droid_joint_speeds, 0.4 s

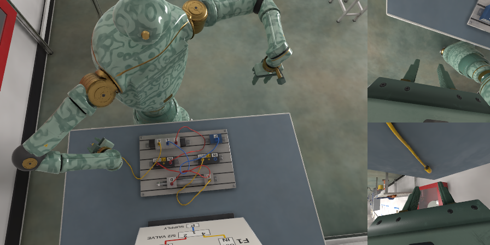R joints 36 88 -83 130 122 -117 69, 58 -410 864, -80 -14 -58, 23 -97 -9, 46. L joints 88 70 -76 116 129 -118 -130, 420 342 1019, 1 0 -100, -58 -81 0, 46. Torso joints 330. Base. Camera 535 -291 1904, -23 25 -94, 70 72 2

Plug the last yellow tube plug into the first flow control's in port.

[-0.04, -0.14, -0.04, -0.13, -0.07, -0.04, 0.22, 0.59, 0.00, 0.00, 0.00, 0.00, 0.00, 0.00, 0.00, 0.59, 0.000, 0.000, 0.000, 0.000]
